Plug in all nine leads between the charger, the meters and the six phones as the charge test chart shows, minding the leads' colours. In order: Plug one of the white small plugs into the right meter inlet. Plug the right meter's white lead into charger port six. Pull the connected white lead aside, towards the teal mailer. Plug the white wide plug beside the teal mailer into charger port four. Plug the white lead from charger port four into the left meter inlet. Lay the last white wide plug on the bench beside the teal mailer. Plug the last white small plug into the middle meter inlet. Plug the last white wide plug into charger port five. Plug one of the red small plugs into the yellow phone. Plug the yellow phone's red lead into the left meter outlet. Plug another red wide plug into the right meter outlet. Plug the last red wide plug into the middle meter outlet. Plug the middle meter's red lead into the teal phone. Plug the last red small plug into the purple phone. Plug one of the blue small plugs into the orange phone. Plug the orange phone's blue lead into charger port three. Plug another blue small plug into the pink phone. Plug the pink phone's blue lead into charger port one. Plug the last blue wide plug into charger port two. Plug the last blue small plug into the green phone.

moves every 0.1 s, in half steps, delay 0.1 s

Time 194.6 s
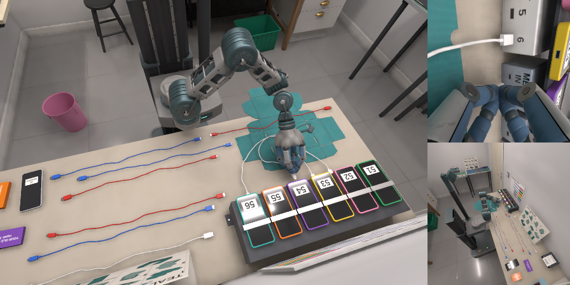C560 R582701335521564426444446437000t500491659i508500658m500509658r491500659e523611392

R505502494
R511504488
R513506484
R512504486
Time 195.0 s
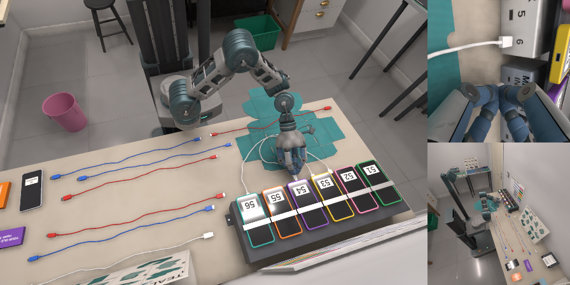C560 R584702333521564426444446437000t500491659i508500658m500509658r491500659e524613391

R507502490
R505502491
R502500492
R502500492
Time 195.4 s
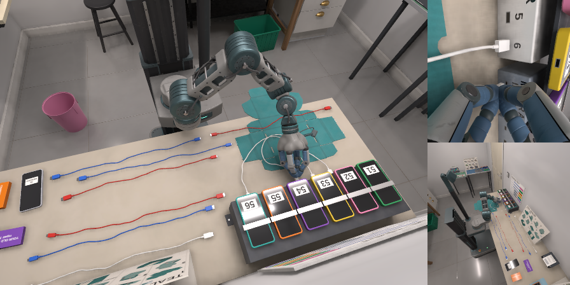C560 R585702331521564426444446437000t500491659i508500658m500509658r491500659e525613390

R501500494
R501500494
R502498492
R503498490
